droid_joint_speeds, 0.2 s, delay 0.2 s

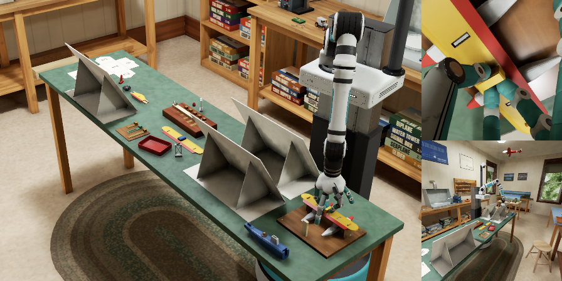R joints -33 54 106 4 20 127, 459 269 80, 0 2 -100, -15 -99 -2, 12, tips 0 -16 147, 89 -29 146, 8 11 146, -8 11 147, -94 -31 144. Torso joints 868. Base. Camera 1960 1074 1395, -62 -57 -53, -68 73 0

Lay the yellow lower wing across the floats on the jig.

[0.00, -0.17, 0.09, -0.02, 0.08, 0.00, 0.83, 0.000, -0.005, -0.001, 0.055, -0.017, -0.035, 0.004, 0.009, 0.002, -0.004, 0.009, 0.002, -0.051, -0.014, -0.037, 0.000, 0.000, 0.000, 0.00]
